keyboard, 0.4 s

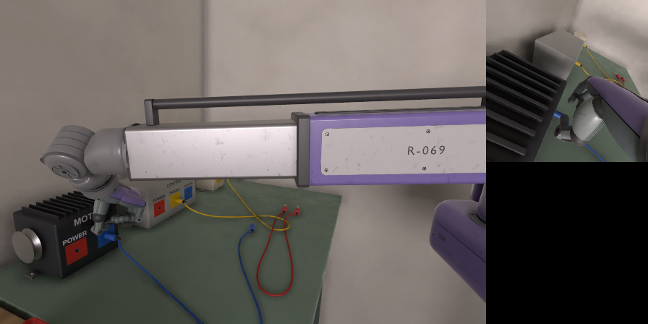R -269 281 550, -23 97 10, 44 1 90, 10, tips 17 27 104, 17 68 105, 7 36 84, -8 31 77, -18 32 70. Base. Camera 348, 1 22 97, 100 -3 0

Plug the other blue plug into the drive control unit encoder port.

> d80 r23 w12 k2 e14 j5 x1 thumb 1 1 0 index 0 -1 0 middle -1 0 2
